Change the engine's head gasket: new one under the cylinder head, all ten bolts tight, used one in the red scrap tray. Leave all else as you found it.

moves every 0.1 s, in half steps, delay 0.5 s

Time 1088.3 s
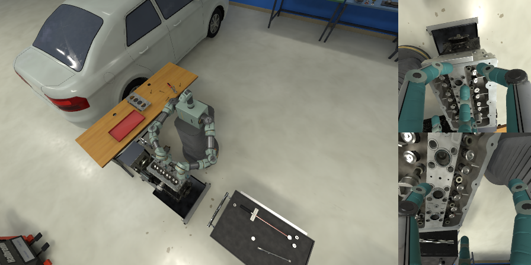C559 R391880392513599505575487565142t500424649i571541647m429541647e359828455 L427872349490598485476483405044t500530646i526485647m474485647e491843383

hold
Rt500501500
R496498502
hold
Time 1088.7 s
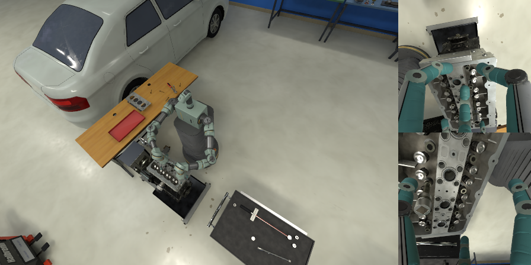C559 R388880392514599506575486564142t500416646i571541647m429541647e358828456 L426872348490598485475483405044t500530646i526485647m474485647e491843383

R500498502
hold
hold
hold
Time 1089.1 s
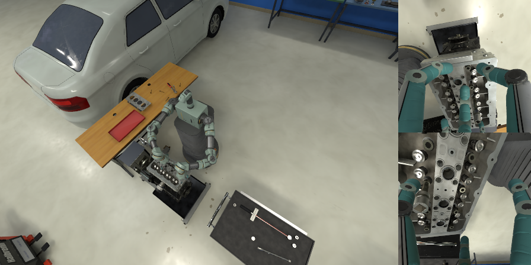C559 R388880392514599505575486564142t500418646i571541647m429541647e358828456 L426872349490598485475483405044t500530646i526485647m474485647e491843383

hold
R524498496
R547498485
R564498475
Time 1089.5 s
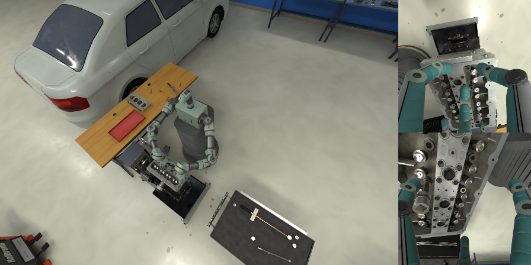C559 R388880392514599505575486564142t500418646i571541647m429541647e358828456 L426872349490598485475483405044t500530646i526485647m474485647e491843383

R562498473
R564498481
R562500494t500509504
R526500513t500512506
R477496527e469498511
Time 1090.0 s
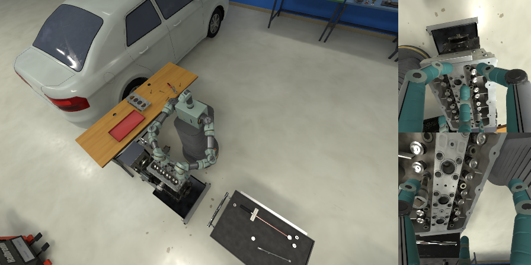C559 R393880389513599506576486564142t500416645i571541647m429541647e363828453 L426872349490598485475483405044t500530646i526485647m474485647e491843383

R443496534t500501500
R437496535t500498499
R432496527
R431496515t500487496
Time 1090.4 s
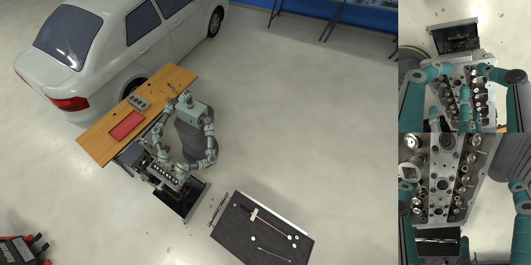C559 R403881386513599506575486564142t500418647i571541647m429541647e371828450 L427873348490598485475483405044t500530646i526485647m474485647e491843383

R465496496t500482494
R520498482t500491497
R558498474t500500499
R564496473t500503501
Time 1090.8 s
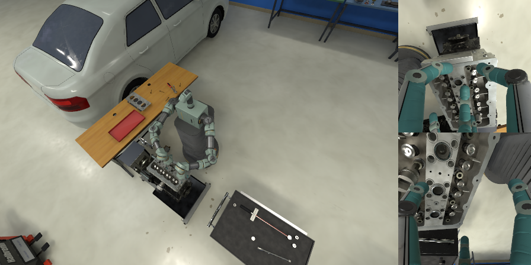C559 R396880392514599505574486566139t500431651i571541647m429541647e361827454 L427872349490598485476483405044t500530646i526485647m474485647e491843383

R562498481t500505502
R560500494t500510504
R521500512t500512505
R474496525t500505502
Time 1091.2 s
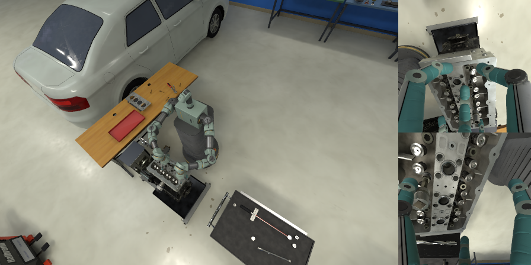C559 R392880390514599506575486564142t500414645i571541647m429541647e360827454 L425873348491598485475483405044t500530646i526485647m474485647e491843383

R443496534t500499500
R439496536
R433496529t500494498
R431496515t500488496
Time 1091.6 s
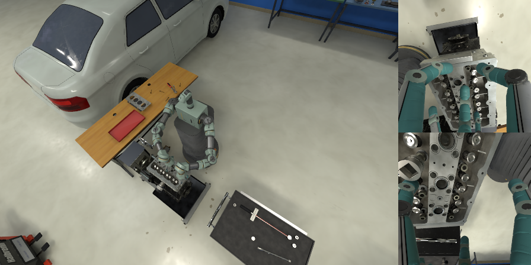C559 R403881386514599506575486564142t500418646i571541647m429541647e370827450 L427872348490598485475483405044t500530646i526485647m474485647e491843383

R465498496t500483494
R520500480t500493497
R558498474t500501500
R566496473
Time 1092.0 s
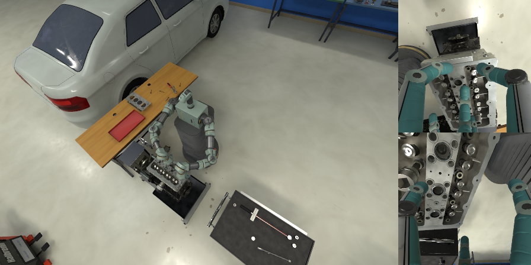C559 R397880391514599505574486566140t500430651i571541647m429541647e363828453 L427872349490598485476483405044t500530646i526485647m474485647e491843383

R563496483
R560500496t500509504
R522500514t500512506
R474496525t500506503e471496511
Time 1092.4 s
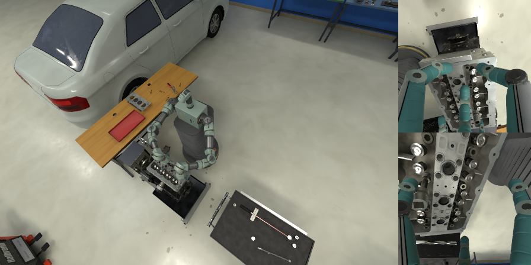C559 R392880390514599506575486564142t500415645i571541647m429541647e360828454 L425872349491598485475483405044t500530646i526485647m474485647e491843383

R443494532t500501500
R439494535t500498499
R432496527t500493497
R431496515t500486495
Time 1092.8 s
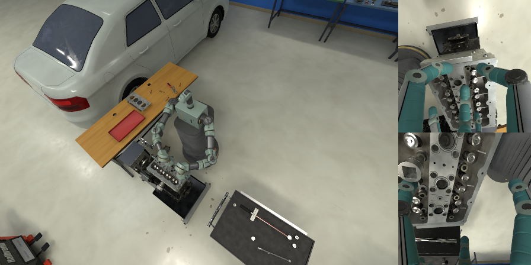C559 R403880386513599506575486565142t500418647i571541647m429541647e370828450 L427872348490598485475483405044t500530646i526485647m474485647e491843383

R465496496t500482494
R518498482
R558498474t500499500
R564496473t500503501
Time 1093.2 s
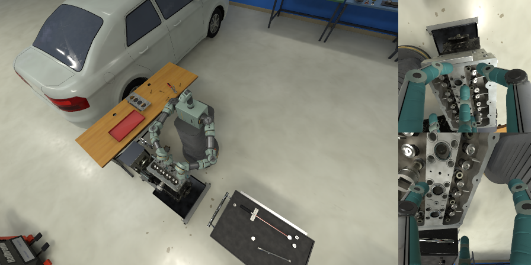C559 R397880391514599506574486566140t500430651i571541647m429541647e363827453 L427872349490598485476483405044t500530646i526485647m474485647e491843383

R564496481t500506502 L505494506
R562498496t500511504
R524500514t500513506
R475498527t500506503
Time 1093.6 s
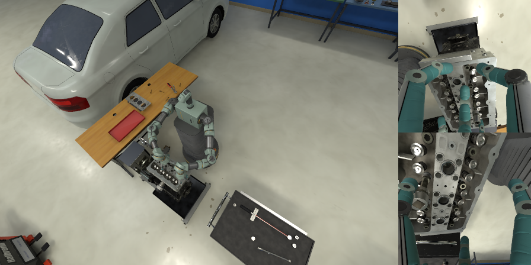C559 R392880390514599506575485564142t500414645i571541647m429541647e360827455 L425872348491598485475483405044t500530646i526485647m474485647e491843383

R441496532t500499500
R439496535
R432496527t500493497
R431496515t500487495
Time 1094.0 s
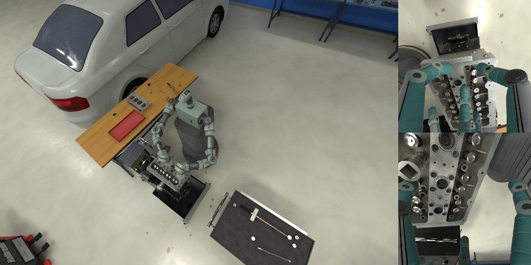C559 R403880386513599506575486564142t500418646i571541647m429541647e370827450 L427872348490598485475483405044t500530646i526485647m474485647e491843383

R465496496t500483494
R520498482t500493497
R558498474t500500501
R566496473t500503501
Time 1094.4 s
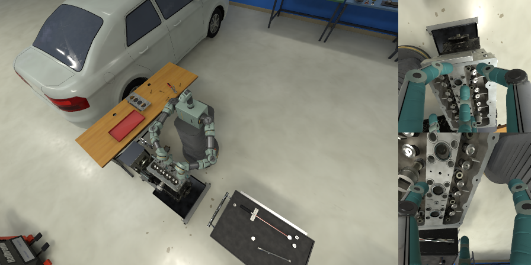C559 R396879392514599505574486566140t500431651i571541647m429541647e361827454 L427872349490598485476483405044t500530646i526485647m474485647e491843383

R562498481
R560500494t500509504
R521500512t500512505
R474496525t500505502
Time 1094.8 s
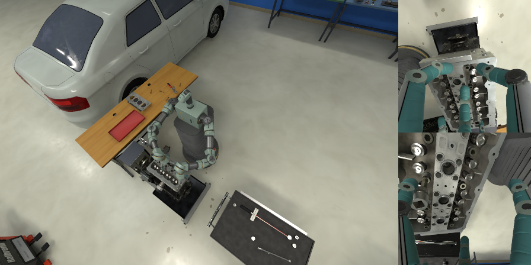C559 R393880389514599506575486564142t500414645i571541647m429541647e363827453 L426872348491598485475483405044t500530646i526485647m474485647e491843383

R443496534t500501500e444498524
R439496536t500498500
R433496529t500494498
R427496518t500487496
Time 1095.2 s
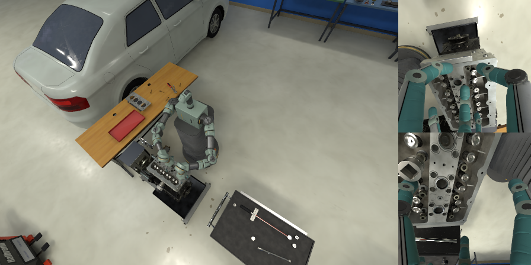C559 R403880386513599506575486564142t500418647i571541647m429541647e371827450 L427872348490598485475483405044t500530646i526485647m474485647e491843383

R442496504t500482494
Rt500492497
Rt500500499
Rt500503501
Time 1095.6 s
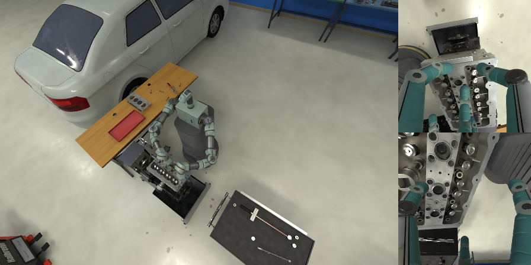C559 R397879391514599505574486566140t500430651i571541647m429541647e363827453 L427872349490598485476483405044t500530646i526485647m474485647e491843383

hold
hold
Rt500501500
R510498499
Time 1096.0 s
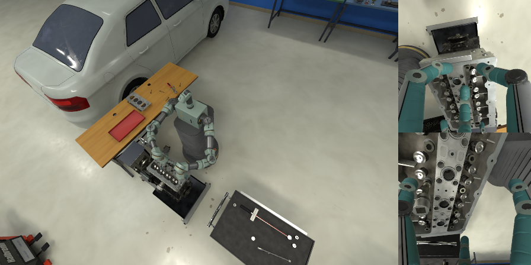C559 R388879392514599505575486564142t500415646i571541647m429541647e358827456 L425872348491598485475483405044t500530646i526485647m474485647e491843383

R533498489
R554498480
R561498471
R560498476
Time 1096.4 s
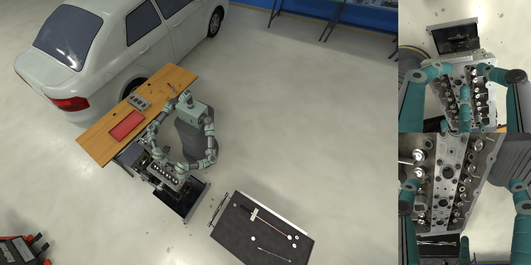C559 R388879392514599505575486564142t500418647i571541647m429541647e358826456 L426872349490598485475483405044t500530646i526485647m474485647e491843383

R569500485
R549500503t500511505
R502500520t500511505
R455496531t500503502
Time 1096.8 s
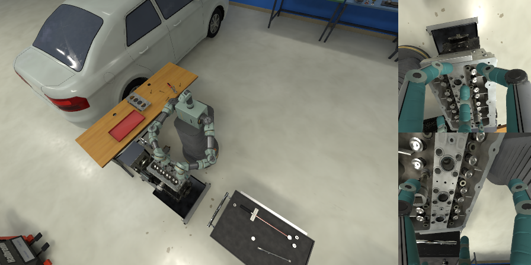C559 R394879389513599506576486563142t500413644i571541647m429541647e364826453 L426872349490598485475483405044t500530646i526485647m474485647e491843383

R437496537t500499500
R437496533t500497499
R428496522t500491496
R444496504t500484494
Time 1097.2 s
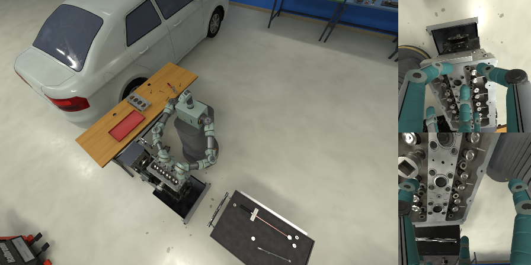C559 R403880386513599506575486564142t500418647i571541647m429541647e371827450 L427872348490598485475483405044t500530646i526485647m474485647e491843383

R491498487t500483493
R542500478t500496499
R564498473t500502501
R562496477
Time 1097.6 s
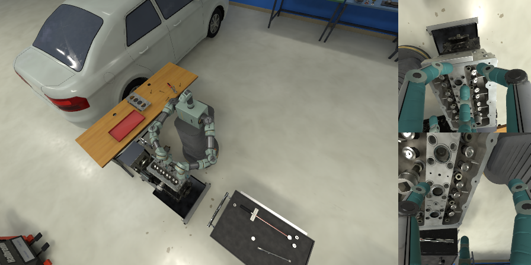C559 R396879392514599505574486566139t500431651i571541647m429541647e362827454 L427872349490598485476483405044t500530646i526485647m474485647e491843383

R565498487t500507503
R545500503t500512505
R498498520t500511505
R455496531t500502501e452496521
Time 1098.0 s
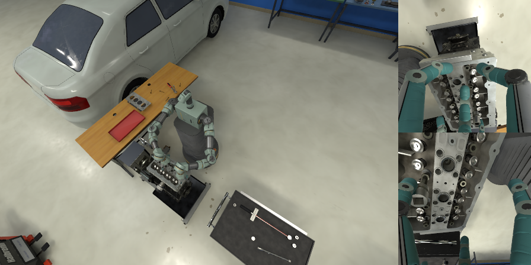C559 R394879388513599506576486564142t500411644i571541647m429541647e364827452 L426872348490598485475483405044t500530646i526485647m474485647e491843383

R437496537
R437496533t500496498
R428496522t500490497
R446496504t500484495
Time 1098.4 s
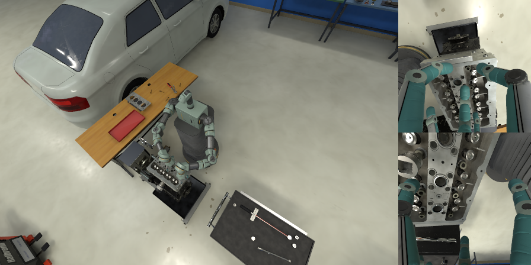C559 R403880386513599506575486564142t500419647i571541647m429541647e371827450 L427872348490598485475483405044t500530646i526485647m474485647e491843383

R495498486t500486495
R544498477t500498499
R564496473t500503501
R562496477
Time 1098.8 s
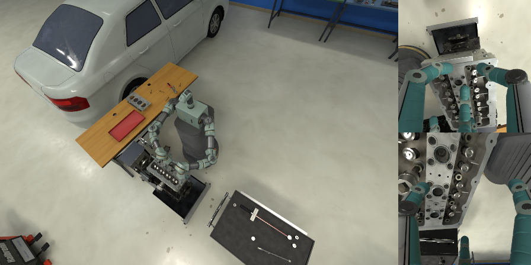C559 R393879392513599505575486565142t500427650i571541647m429541647e359826455 L427872349490598485476483405044t500530646i526485647m474485647e491843383

R565498487t500507503
R545500503t500512505
R498498520t500512504
R457496531t500502501
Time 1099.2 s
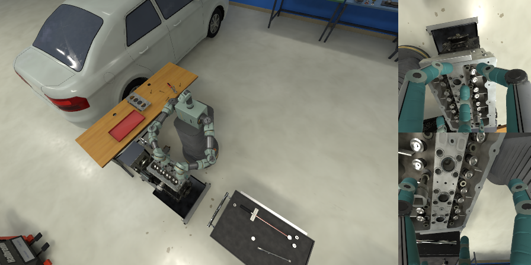C559 R393879389514599506575486564142t500413645i571541647m429541647e362826454 L426872348491598485475483405044t500530646i526485647m474485647e491843383

R439496536t500498499
R437498533
R426496522t500490497
R444496504t500484495
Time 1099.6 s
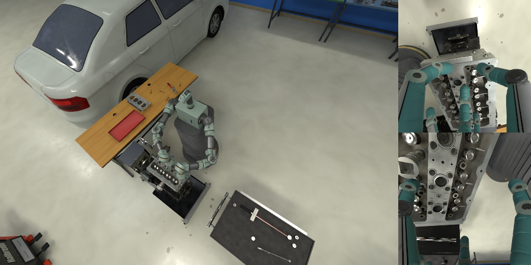C559 R403879387513599506575486564142t500420647i571541647m429541647e370826450 L427872349490598485475483405044t500530646i526485647m474485647e491843383

R490498485t500483494
R542500478t500497499
R564498473t500502501
R562496477
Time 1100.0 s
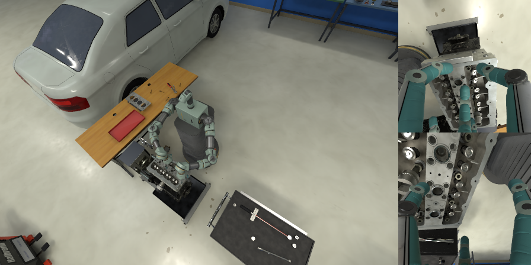C559 R394879393514599505574486565141t500429650i571541647m429541647e359827455 L427872349490598485476483405044t500530646i526485647m474485647e491843383

R565498487t500508503
R545500503t500512505
R498498520t500512504
R457496531t500502501
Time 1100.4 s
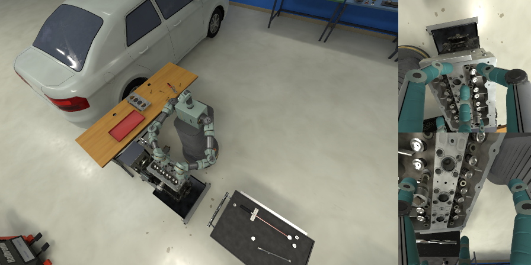C559 R393879389514599506575486564142t500413645i571541647m429541647e362827454 L426872348491598485475483405044t500530646i526485647m474485647e491843383

R439496536t500498499
R437498533e448498524
R428496522t500490497
R446496504t500485495
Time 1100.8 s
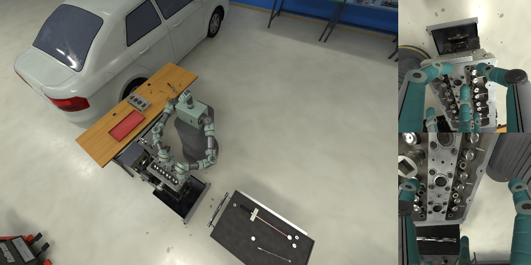C559 R403879387513599506575486564142t500420647i571541647m429541647e370827450 L427872349490598485475483405044t500530646i526485647m474485647e491843383

R495496486t500486495
R542498478t500498499
R562496473t500502501
R562496477t500503501
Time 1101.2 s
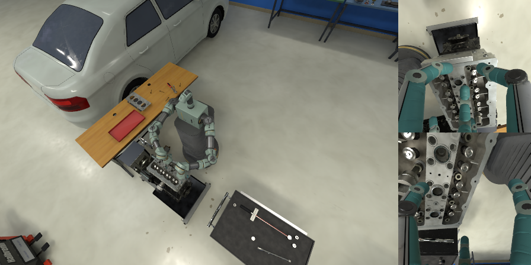C559 R396879392514599505574486566140t500431650i571541647m429541647e362827454 L427872349490598485476483405044t500530646i526485647m474485647e491843383

R567498487t500506503
R545500503t500511505
R498498520t500511504
R455496531t500502501
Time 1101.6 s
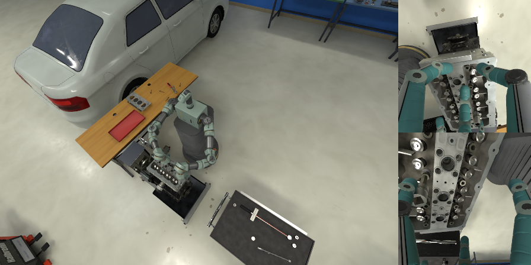C559 R394879389513599506576486564142t500412644i571541647m429541647e364826453 L426872348490598485475483405044t500530646i526485647m474485647e491843383

R439496536t500499499
R437496533t500496499
R428496522t500491497
R433496509t500485495
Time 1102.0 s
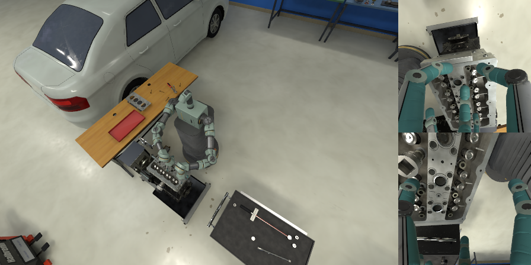C559 R403879387513599506575486564142t500418647i571541647m429541647e371826450 L427872348490598485475483405044t500530646i526485647m474485647e491843383

Rt500485494
R488498501t500497499
Rt500502501
hold
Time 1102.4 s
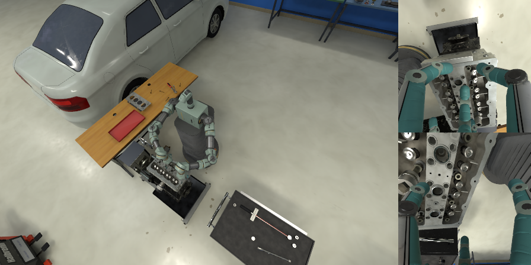C559 R396878392514599505574486566140t500430651i571541647m429541647e362826454 L427872349490598485476483405044t500530646i526485647m474485647e491843383

hold
Rt500501500
R500498502
R521500494
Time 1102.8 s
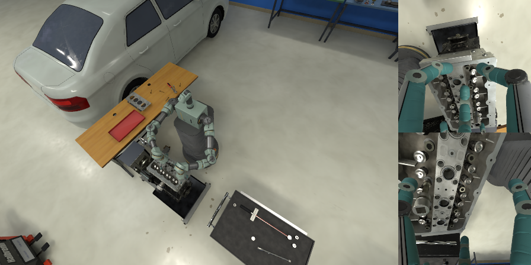C559 R388878392514599506575486564142t500416646i571541647m429541647e358826456 L426872348490598485475483405044t500530646i526485647m474485647e491843383

R546500483
R560500476
R560498474
R564498481
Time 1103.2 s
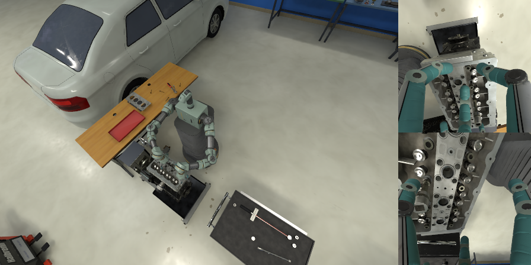C559 R388878392514599505575486564142t500418647i571541647m429541647e358826456 L426872349490598485475483405044t500530646i526485647m474485647e491843383

R563500491t500509504
R529500511t500513506
R479498526t500508503
R443496536t500501500e444498522
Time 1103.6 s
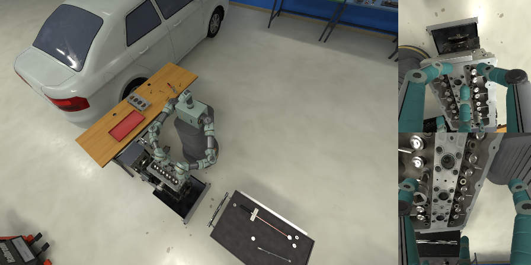C559 R395879388513599505576487563142t500410643i571541647m429541647e365826452 L426872349490598485475483405044t500530646i526485647m474485647e491843383

R435496537t500498499
R430496527t500494498
R431496513t500487496
R467496493t500482494
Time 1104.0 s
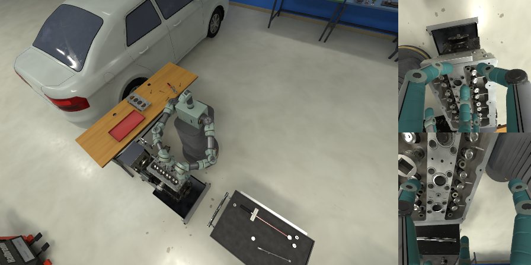C559 R402879387513599505575486564142t500421648i571541647m429541647e368826451 L427872348490598485476483405044t500530646i526485647m474485647e491843383

R522498480t500493497
R558498474t500500499
R566496475t500503501
R563498483
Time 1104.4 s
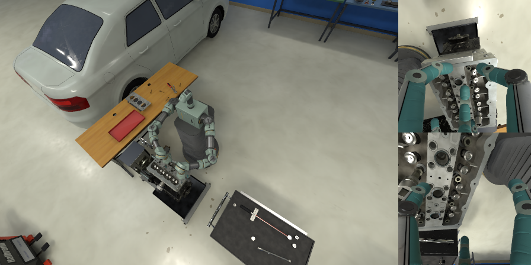C559 R391878393513599505575487565142t500422648i571541647m429541647e358826456 L427872349490598485476483405044t500530646i526485647m474485647e491843383

R560500496t500510505
R521500512t500513506
R474496525t500505502
R443496532t500499500
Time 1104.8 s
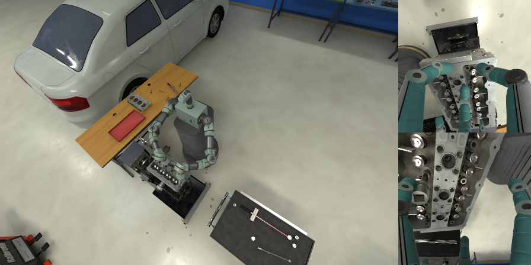C559 R394879388513599506576486564142t500412643i571541647m429541647e363826453 L426872348490598485475483405044t500530646i526485647m474485647e491843383

R439496536
R431496529t500494498
R431496515t500488495
R465496496t500484494
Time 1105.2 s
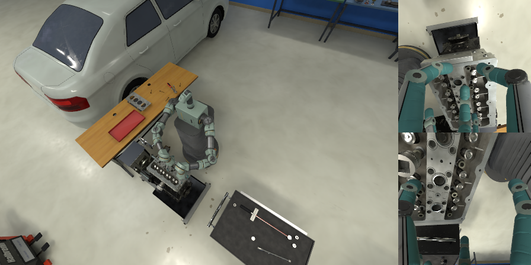C559 R403879387513599506575486564142t500420648i571541647m429541647e370826450 L427872349490598485475483405044t500530646i526485647m474485647e491843383

R520498482t500493497
R556498474t500501500
R566498473
R562498481t500504502
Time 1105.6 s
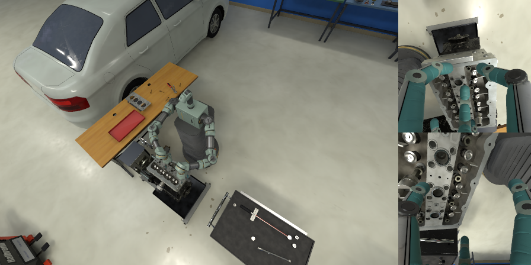C559 R392878393513599505575487565142t500422648i571541647m429541647e358826456 L427872349490598485476483405044t500530646i526485647m474485647e491843383

R562500494t500509504
R521500512t500512506
R474498525t500505502
R443496534t500500499e444498524
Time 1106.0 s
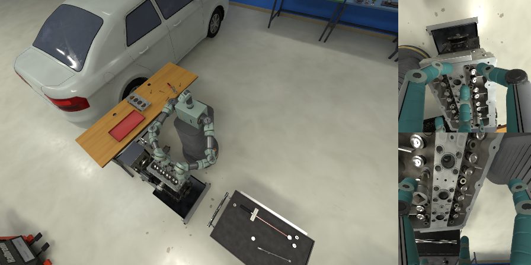C559 R394878389513599506576486564142t500412644i571541647m429541647e363826453 L426872348490598485475483405044t500530646i526485647m474485647e491843383

R439496536t500498499
R433496529t500494498
R431494515t500487496
R465496494t500482494
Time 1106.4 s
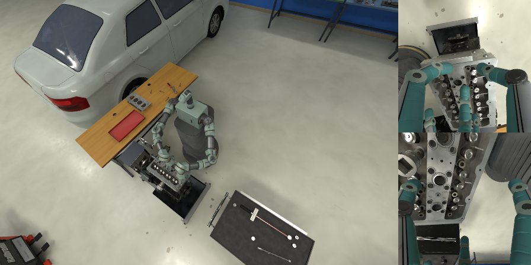C559 R403879387513599506575486564142t500420648i571541647m429541647e371826450 L427872349490598485475483405044t500530646i526485647m474485647e491843383

R518498480t500491497
R556500474t500500499
R564496473t500503501
R565496483t500505502
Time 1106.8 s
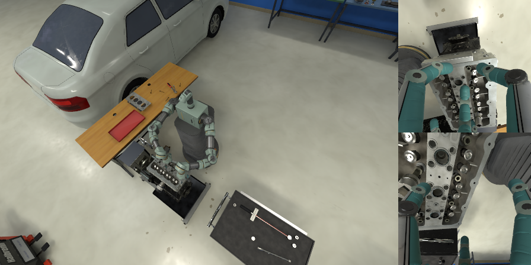C559 R394878393514599505574486565141t500429650i571541647m429541647e360826454 L427872349490598485476483405044t500530646i526485647m474485647e491843383

R562498496t500510505
R524500514t500513506
R474498525t500506502
R441496532t500500499
